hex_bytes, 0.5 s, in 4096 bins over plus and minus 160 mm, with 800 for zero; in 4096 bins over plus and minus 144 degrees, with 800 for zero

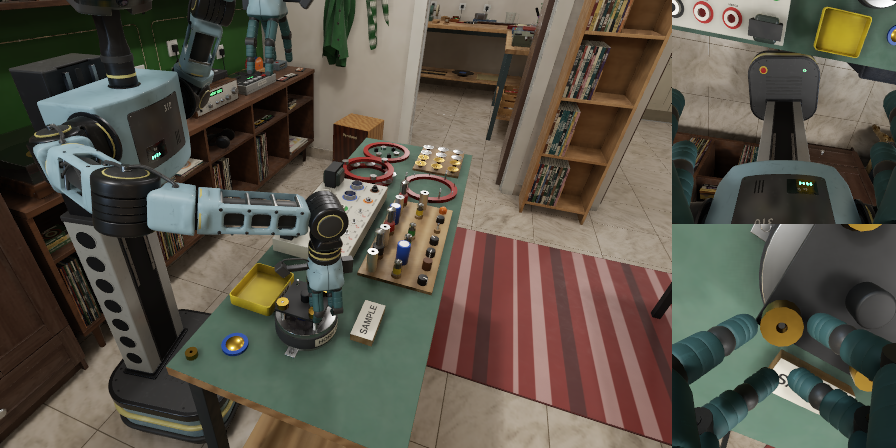R -8 575 552, 0 100 0, -21 0 98, 28, tips 19 -23 130, 19 21 131, -19 10 128, -19 -11 128. L -129 170 852, 0 100 0, -19 0 -98, 112, tips 19 66 131, 19 -66 131, -19 -66 131, -19 66 131. Base. Camera 680, 2 56 83, 100 -3 0

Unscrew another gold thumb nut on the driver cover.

8597418037FD802ADAD5E80084C80A8007CD80180082881B8007E881A800800800800800800000800800800800800800800800800800800800800800800
